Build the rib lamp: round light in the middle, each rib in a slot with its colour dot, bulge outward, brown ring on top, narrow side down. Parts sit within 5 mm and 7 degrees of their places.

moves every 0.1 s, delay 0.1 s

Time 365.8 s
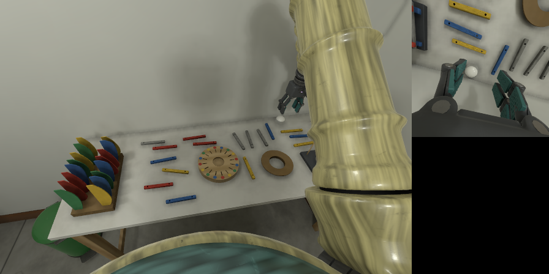C547 R600649441498600509402500482067e548514362

R507515519
R504521514
R502524508
R501524503e502517507
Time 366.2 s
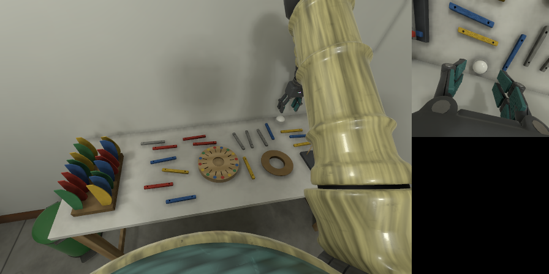C547 R602655448498600509401500483067e551522366

R500518500
R499511499
R499504499501501500500
hold
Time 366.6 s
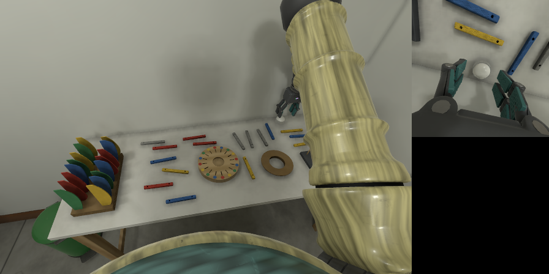C547 R603664449498599510401500483067e552528369

hold
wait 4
R500499499
hold
hold
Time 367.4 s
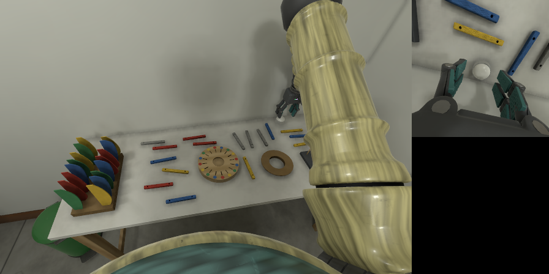C547 R603664449498599511401500484067e553527369

hold
R498499501
R497499503
R496500505
R495503507
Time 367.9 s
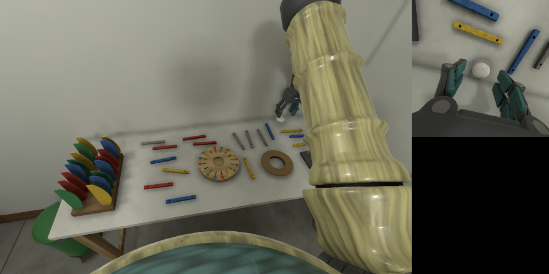C547 R602664450498599510401500484067e552528369

R496508505
R498515502
R499521500
R500523500
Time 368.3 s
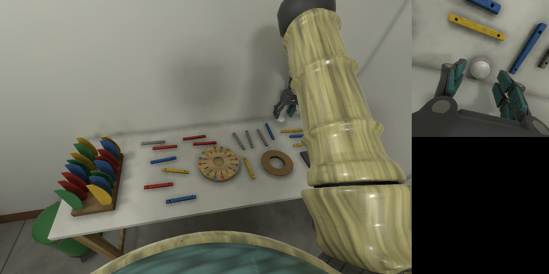C547 R601670452498599510401500484067e553533371

R500517500
R500511499
hold
R499500499
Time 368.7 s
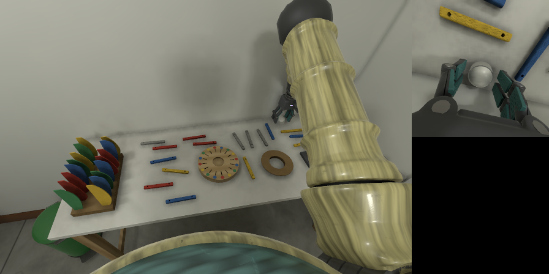C547 R601676452498599510401500484067e554537372

hold
hold
R499499500500499500475
hold
R500499500500500500500
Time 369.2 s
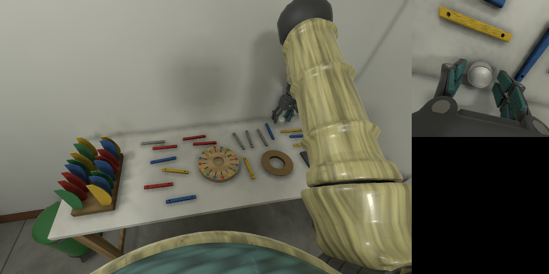C547 R601676452498599510401500483067e554537372

hold
hold
hold
R499495499e495499500
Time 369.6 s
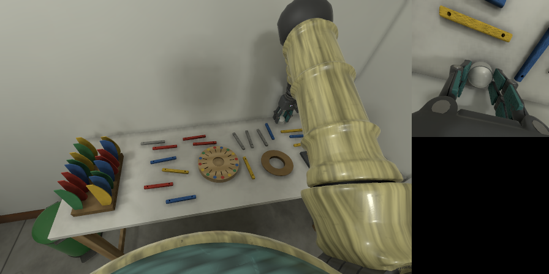C547 R601676452498599510401500483049e554537372

R499490499500500500490
R499481500
R499474499
R497472496
